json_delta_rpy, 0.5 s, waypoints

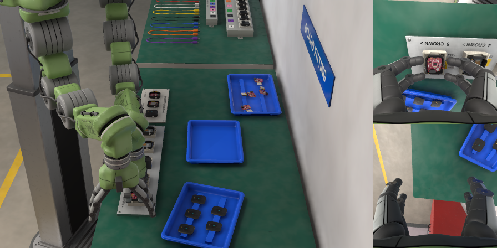R 465 -519 988, 0 0 -100, 87 49 0, 126, tips 18 -74 147, 18 74 147, -18 74 147, -18 -74 147. L 388 -298 834, 1 0 -100, -35 94 0, 39, tips 18 28 131, 18 -27 131, -18 -27 131, -18 28 131. Base. Camera 973 -1352 1883, -31 77 -55, 93 37 0

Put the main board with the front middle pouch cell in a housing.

{"right": {"position": {"x": -0.2, "y": 0.9, "z": 0.5}, "index": {"index_x": 0.0, "index_y": -0.1, "index_z": 0.0}, "middle": {"middle_x": 0.0, "middle_y": -0.1, "middle_z": 0.0}, "ring": {"ring_x": 0.0, "ring_y": 0.1, "ring_z": 0.0}}, "left": {"position": {"x": 1.0, "y": 4.8, "z": 16.6}, "rotation": {"roll": -0.1, "pitch": 0.0, "yaw": 0.0}, "grip": 0.32, "thumb": {"thumb_x": 0.0, "thumb_y": 0.5, "thumb_z": 0.0}, "index": {"index_x": 0.0, "index_y": -0.8, "index_z": -0.1}, "middle": {"middle_x": 0.0, "middle_y": -0.8, "middle_z": -0.1}, "ring": {"ring_x": 0.0, "ring_y": 0.8, "ring_z": -0.1}}, "base": {"forward": -0.1, "left": -0.5, "turn_left": 0.0}}
